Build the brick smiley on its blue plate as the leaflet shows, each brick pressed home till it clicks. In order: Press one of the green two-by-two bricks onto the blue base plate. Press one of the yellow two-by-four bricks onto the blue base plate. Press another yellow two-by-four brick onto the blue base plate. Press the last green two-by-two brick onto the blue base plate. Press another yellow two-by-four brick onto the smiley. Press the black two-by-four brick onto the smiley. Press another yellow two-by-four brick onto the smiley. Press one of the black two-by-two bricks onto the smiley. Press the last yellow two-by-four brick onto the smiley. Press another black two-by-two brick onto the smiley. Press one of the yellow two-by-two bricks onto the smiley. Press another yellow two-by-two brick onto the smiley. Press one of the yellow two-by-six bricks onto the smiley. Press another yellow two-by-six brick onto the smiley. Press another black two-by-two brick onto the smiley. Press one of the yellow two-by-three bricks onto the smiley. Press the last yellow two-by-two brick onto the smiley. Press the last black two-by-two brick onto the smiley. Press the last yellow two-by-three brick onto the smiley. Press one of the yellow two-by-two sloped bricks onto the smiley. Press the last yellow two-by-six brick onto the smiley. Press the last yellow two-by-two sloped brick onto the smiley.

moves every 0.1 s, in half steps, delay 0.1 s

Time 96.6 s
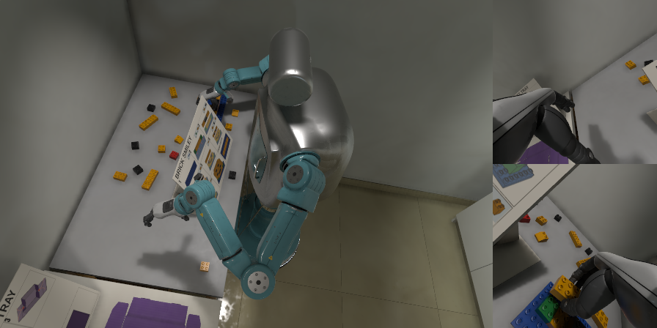C556 R483789519500600500400500505027t515524624i522565626m504566625e575734540 L461747356501600500599499513096t515512623i521394624m504394625e530723305

R529504508502516500500
hold
R502500500500502498500
hold
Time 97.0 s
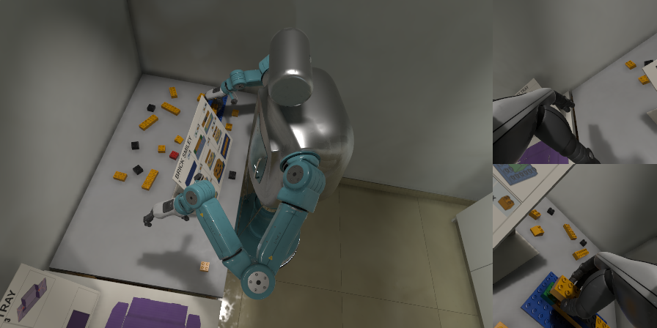C556 R489789521500600500401500514027t515524624i522565626m504566625e583734534 L461747356501600500599499513096t515512623i521394624m504394625e530723305

hold
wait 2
R496504498498502502500
R492508496498504502500
R494518498
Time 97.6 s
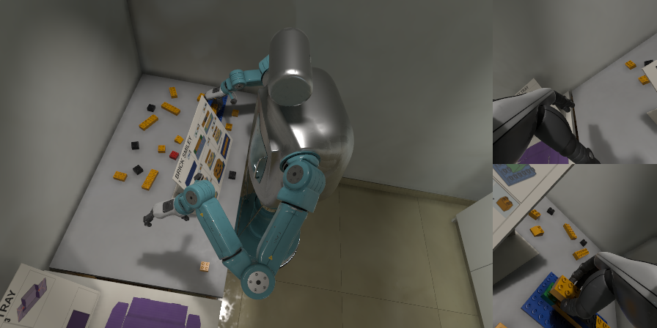C556 R488789520500600499401500515027t515524624i522565626m504566625e583735534 L461747356501600500599499513096t515512623i521394624m504394625e530723305

R498526500t503517496
R500524502
R500518502
R500510504
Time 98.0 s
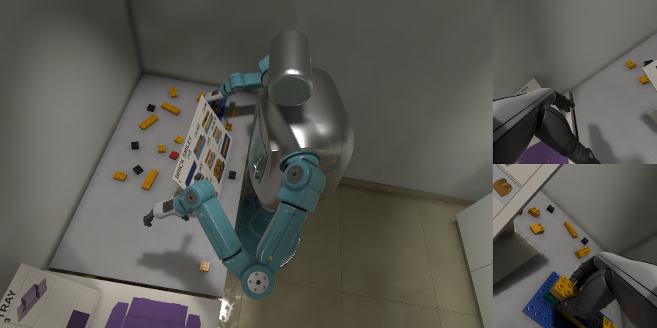C556 R487794520500600499401500516027t515524624i522565626m504565625e582737532 L461747356501600500599499513096t515512623i521394624m504394625e530723305

R500506504
hold
hold
hold
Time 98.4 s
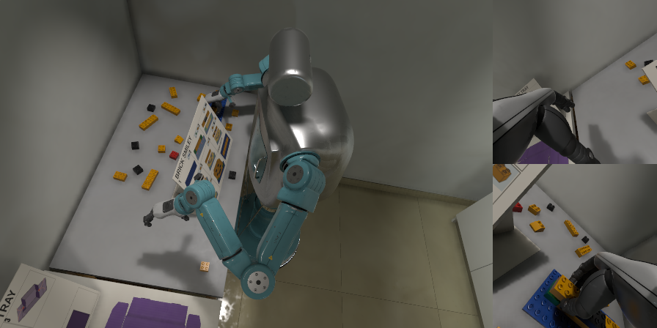C556 R487795521500600499401500516027t516523624i522565626m504565625e582737532 L461747356501600500599499513096t515512623i521394624m504394625e530723305

R500504500t501519495i499486496
R500508500500498502500t501520495
R502510500
R502512500
R502514500
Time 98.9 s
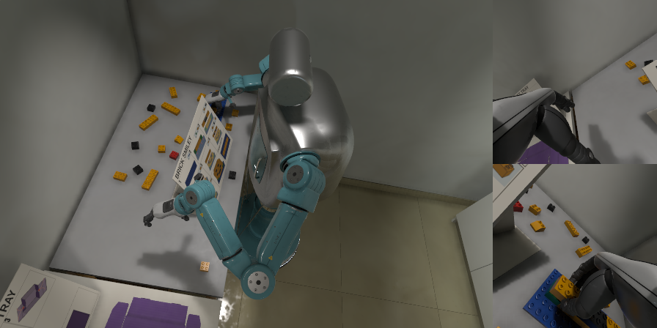C556 R487796521499600499401499515026t515524624i522564626m504565625e583737531 L461747356501600500599499513096t515512623i521394624m504394625e530723305

R502512500498500498500
hold
hold
R502506500
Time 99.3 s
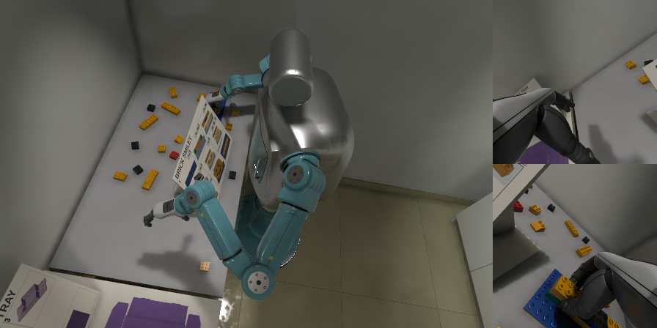C556 R487796521499600498401499515026t515524624i521564626m504565625e583737532 L461747356501600500599499513096t515512623i521394624m504394625e530723305

R502502500
R502498500t502518495i499487496m501495499
R502496500
R500496500
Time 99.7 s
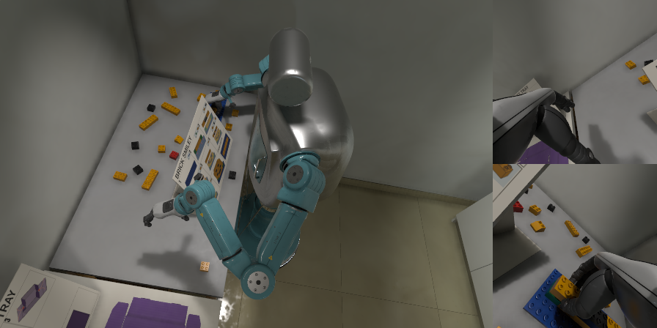C556 R488796521499600498401499515027t515524624i521564626m504565625e583737532 L461747356501600500599499513096t515512623i521394624m504394625e530723305

hold
hold
hold
R500500500t501509498i499494498m500498499
R500502500t499500500i500499500m500499500
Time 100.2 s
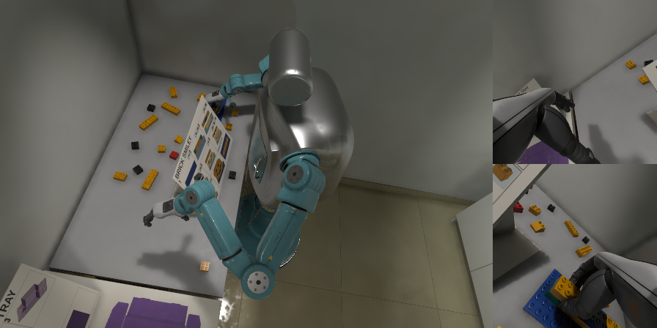C556 R488796521499600498401499515027t515523624i521564626m505565625e583737532 L461747356501600500599499513096t515512623i521394624m504394625e530723305

Rt500499500i500501500m500501500
R500496500t500499500i500502500m500502500
R500490500t500499500i500502500m500503500
R500482500t500498500i500503500m500503500
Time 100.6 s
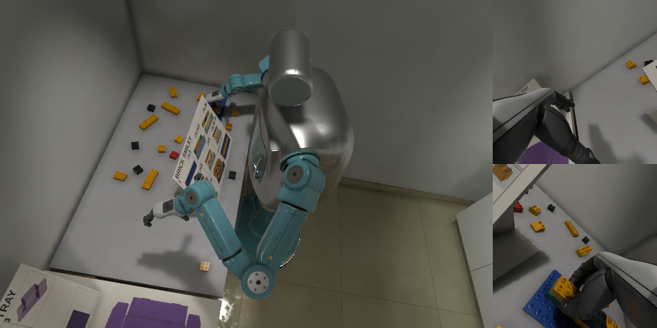C556 R488795521499600498401499515031t515521624i521566626m505567625e583737532 L461747356501600500599499513096t515512623i521394624m504394625e530723305

R500476500t500492500i500511500m500509500
R506474498t500490500i500513500m500512500
R534484494t500494500
R559498488
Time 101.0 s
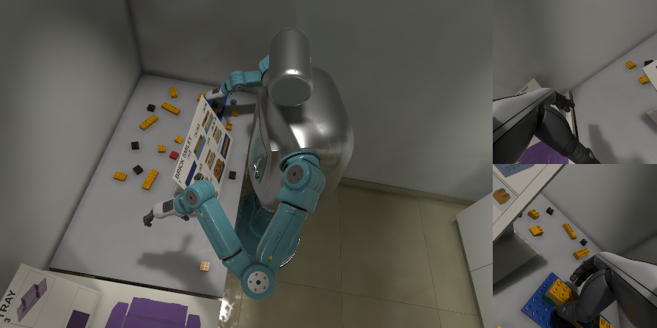C556 R489791521499600498401499515049t515513625i521578626m505577626e583735533 L461747356501600500599499513096t515512623i521394624m504394625e530723305

R547510489
R520516495
R504520500
R504522500
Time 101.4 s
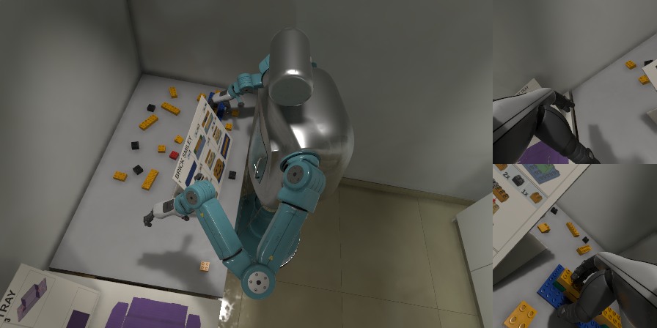C556 R496792519498600498401499515052t515513624i521579626m505580625e592732529 L461747356501600500599499513096t515512623i521394624m504394625e530723305

R506526500i500502500
R508532502m499501501
R508532502500500494500
R510532501i500503500
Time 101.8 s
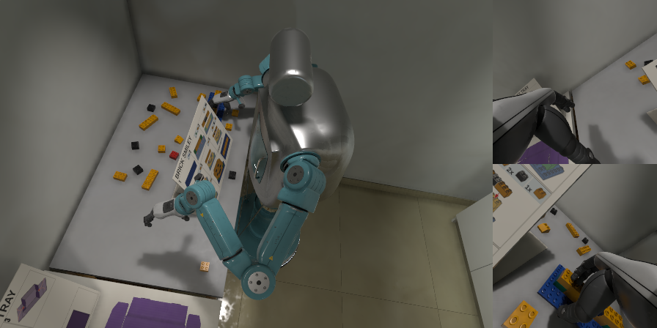C556 R496794519496600499401496515051t515513624i521579625m504579624e592732527 L462747355500600500599499513096t515512623i521394624m504394625e530723305

R508532502m500502502
R508532502i501503500
hold
Ri501504501m500503503
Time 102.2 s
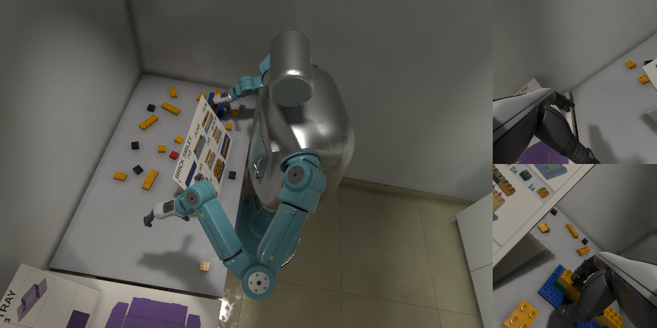C556 R496794519494600500401494515052t515513624i521579625m504579624e593732526 L462747355500600500599499513096t515512623i521394624m504394625e530723305

hold
R504522502
R500504504i501504501m500503503
R496494504
R496494502i501503500m500503502
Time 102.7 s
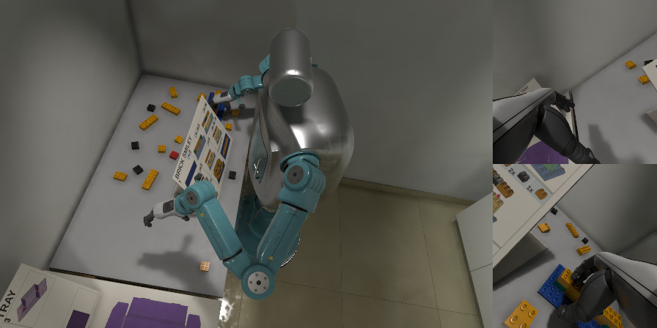C556 R497793519497600500401497515053t515513624i521581626m504580626e593732527 L461747355501600500599499513096t515512623i521394624m504394625e530723305

R494484500500500498500
R490464499500500506500i500499500m500501500
R472442500502500508500i499498500m500499499
R448428503502502504500m500498498
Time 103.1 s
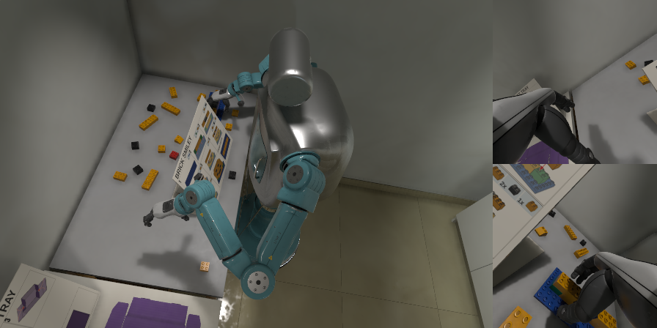C556 R495788519496600500401496515055t515513624i522582626m504583627e592731529 L461747356501600500599499513096t515512623i521394624m504394625e530723305

R424424509500502500500i499498500
R411432511500502498500i500499500m500499499
R403444512500502498500e376506564
R397456512500504498500
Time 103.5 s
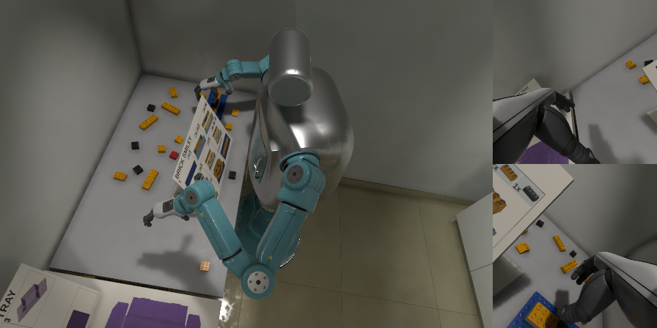C556 R478773521495600500401495516053t515513624i521580626m504581625e577735538 L461747356501600500599499513096t515512623i521394624m504394625e530723305

R392468511
R389478513500502498500
R389492513500502498500
R387506513500502500500
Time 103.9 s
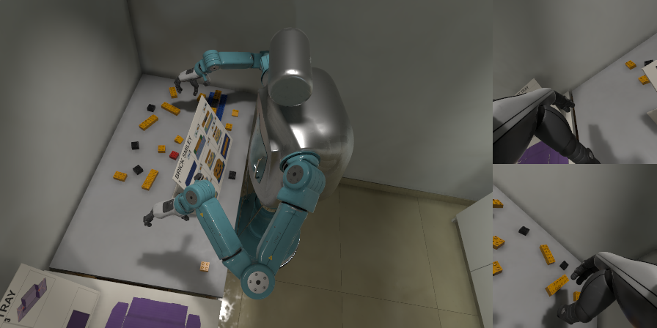C556 R455767523498600500402498518053t515513624i521580626m504580625e549733548 L461747356501600500599499513096t515512623i521394624m504394625e530723305

R389520513500502500500
R393532513500502500500
R396546510500502500500
R400560508
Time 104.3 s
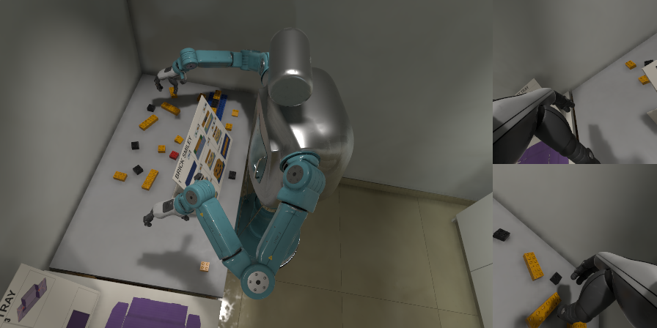C556 R432771526499600500402499521053t515513624i521580626m504580625e528733546 L461747356501600500599499513096t515512623i521394624m504394625e530723305

R410568505500500500500
R422576505500502500500
R440574502
R462566498
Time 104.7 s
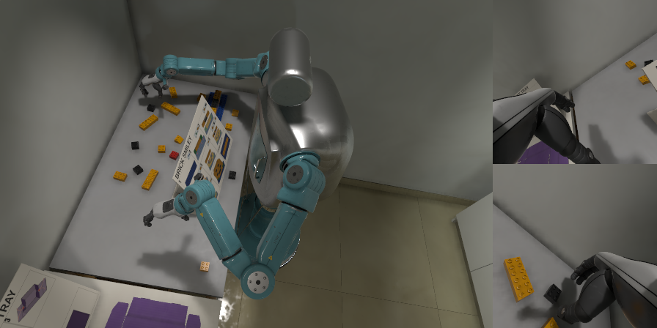C556 R415785529501600500403501522053t515513624i521580626m504580625e512737534 L461747356501600500599499513096t515512623i521394624m504394625e530723305

R482546497
R494524496
hold
hold
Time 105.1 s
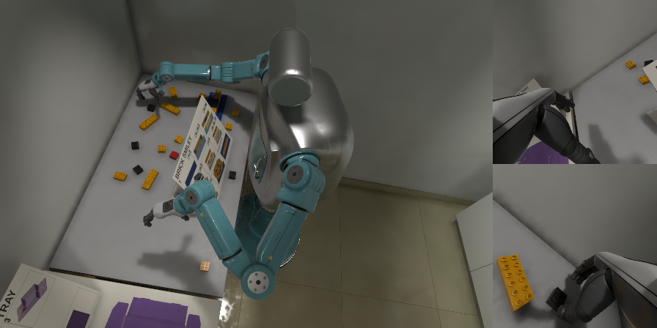C556 R411792529500600500402500522053t515513624i521580626m504580625e507739528 L461747356501600500599499513096t515512623i521394624m504394625e530723305

hold
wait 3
R500502500
hold
hold
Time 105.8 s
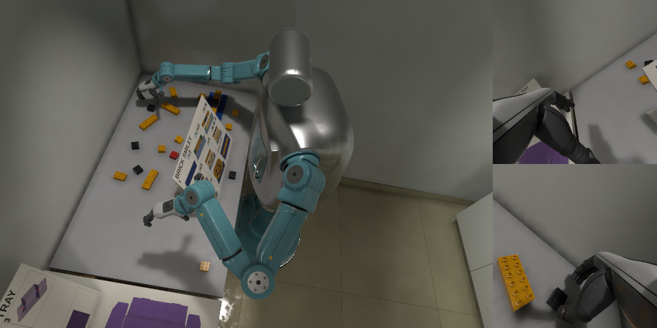C556 R411792528500600500402500522053t515513624i521580626m504580625e507740528 L461747356501600500599499513096t515512623i521394624m504394625e530723305

hold
R502526498t501505500i500495500m500495500
R502548498
R502550498i500495500m500495500
